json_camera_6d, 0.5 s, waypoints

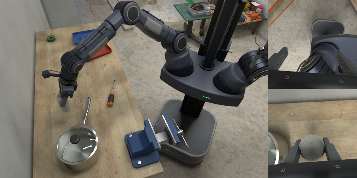R -331 51 909, -40 70 59, -34 -71 61, 47. L 542 -78 797, 0 65 76, -88 -35 30, 110. Camera 1691, 0 -65 -76
{"right": {"position": [-0.331, 0.051, 0.909], "rotation": [-0.852, -0.046, -0.522, -0.337, -0.714, 0.614], "gripper": 0.047}, "left": {"position": [0.542, -0.078, 0.797], "rotation": [-0.466, 0.671, -0.576, -0.885, -0.352, 0.305], "gripper": 0.110}}

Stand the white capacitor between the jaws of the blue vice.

{"right": {"position": [-0.238, 0.022, 0.850], "rotation": [-0.847, -0.037, -0.530, -0.351, -0.711, 0.610], "gripper": 0.038}, "left": {"position": [0.542, -0.078, 0.797], "rotation": [-0.466, 0.670, -0.578, -0.885, -0.353, 0.304], "gripper": 0.110}}
